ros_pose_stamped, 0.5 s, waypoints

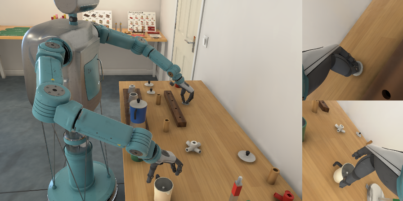R 532 -459 908, 0 1 -100, 84 53 0, 93, tips 15 -7 124, 21 100 126, 4 101 125. L 649 289 822, 0 0 -100, -100 5 0, 3, tips 15 -34 124, 21 -51 125, 4 -52 125. Base. Camera 520 -1055 1532, -7 88 -48, 99 11 5
right_pose: {position: {x: 0.5320, y: -0.4589, z: 0.9083}, orientation: {x: -0.482, y: -0.876, z: -0.003, w: 0.001}}
right_gripper: {position: 0.0933}
right_thumb: {thumb_x: 0.0151, thumb_y: -0.0074, thumb_z: 0.1245}
right_index: {index_x: 0.0211, index_y: 0.1004, index_z: 0.1260}
right_middle: {middle_x: 0.0041, middle_y: 0.1013, middle_z: 0.1253}
left_pose: {position: {x: 0.6493, y: 0.2888, z: 0.8215}, orientation: {x: 0.688, y: -0.725, z: -0.001, w: 0.001}}
left_gripper: {position: 0.0026}
left_thumb: {thumb_x: 0.0155, thumb_y: -0.0341, thumb_z: 0.1242}
left_index: {index_x: 0.0214, index_y: -0.0510, index_z: 0.1255}
left_middle: {middle_x: 0.0043, middle_y: -0.0522, middle_z: 0.1254}
base: {forward: 0.0000, left: 0.0000, turn_left: 0.000}

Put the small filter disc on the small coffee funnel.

right_pose: {position: {x: 0.5382, y: -0.4751, z: 0.9028}, orientation: {x: -0.487, y: -0.873, z: 0.001, w: -0.004}}
right_thumb: {thumb_x: 0.0152, thumb_y: -0.0074, thumb_z: 0.1247}
right_index: {index_x: 0.0211, index_y: 0.1011, index_z: 0.1259}
right_middle: {middle_x: 0.0042, middle_y: 0.1015, middle_z: 0.1253}
left_pose: {position: {x: 0.6490, y: 0.2890, z: 0.8202}, orientation: {x: 0.688, y: -0.726, z: -0.001, w: 0.001}}
left_gripper: {position: 0.0000}
left_thumb: {thumb_x: 0.0155, thumb_y: -0.0436, thumb_z: 0.1212}
left_index: {index_x: 0.0209, index_y: -0.0445, index_z: 0.1232}
left_middle: {middle_x: 0.0043, middle_y: -0.0480, middle_z: 0.1232}
